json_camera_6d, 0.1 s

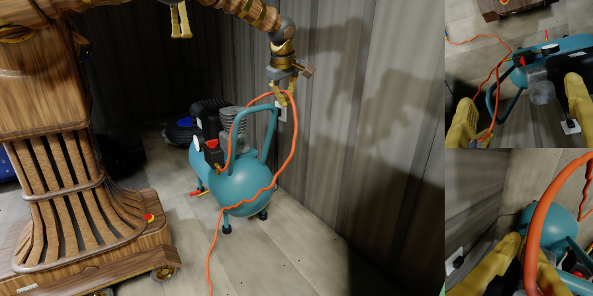R 191 -143 797, 20 74 64, -87 43 -23, 0. L -123 -340 778, 8 90 42, -40 -36 84, 100. Camera 798, -8 -90 -42
{"right": {"position": [0.191, -0.143, 0.797], "rotation": [0.444, 0.510, -0.737, -0.874, 0.430, -0.228], "gripper": 0.000}, "left": {"position": [-0.123, -0.340, 0.778], "rotation": [-0.914, 0.234, -0.333, -0.399, -0.357, 0.844], "gripper": 0.100}}

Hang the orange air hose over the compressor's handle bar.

{"right": {"position": [0.192, -0.098, 0.803], "rotation": [0.443, 0.510, -0.738, -0.875, 0.423, -0.233], "gripper": 0.000}, "left": {"position": [-0.123, -0.340, 0.778], "rotation": [-0.913, 0.234, -0.333, -0.399, -0.357, 0.844], "gripper": 0.100}}
